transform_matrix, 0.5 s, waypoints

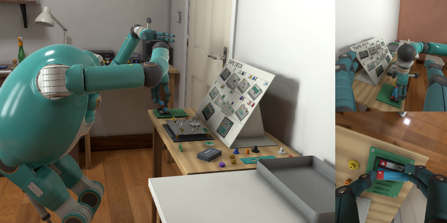R 414 189 64, 2 2 -100, -62 79 0, 56, tips 0 -36 145, 12 33 146, -12 41 147. L 384 331 334, 56 -82 -7, -83 -56 0, 126, tips 0 75 145, 12 -74 147, -12 -74 147. Base. Camera 559 -1423 497, -7 96 -28, 100 8 2
right matrix: -0.785 -0.619 0.025 0.414 -0.619 0.785 0.018 0.189 -0.030 -0.002 -1.000 0.064; gripper: 0.056; thumb: 0.000 -0.036 0.145; index: 0.012 0.033 0.146; middle: -0.012 0.041 0.147
left matrix: 0.036 -0.826 0.563 0.384 -0.060 -0.564 -0.824 0.331 0.998 -0.004 -0.070 0.334; gripper: 0.126; thumb: 0.000 0.075 0.145; index: 0.012 -0.074 0.147; middle: -0.012 -0.074 0.147
base: 0.000 0.000 0.000

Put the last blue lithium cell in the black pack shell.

right matrix: -0.896 -0.444 -0.007 0.408 -0.444 0.896 0.014 0.188 0.000 0.016 -1.000 0.052; gripper: 0.041; thumb: 0.000 -0.031 0.145; middle: -0.012 0.034 0.146
left matrix: 0.037 -0.826 0.562 0.384 -0.060 -0.564 -0.824 0.331 0.998 -0.004 -0.070 0.334
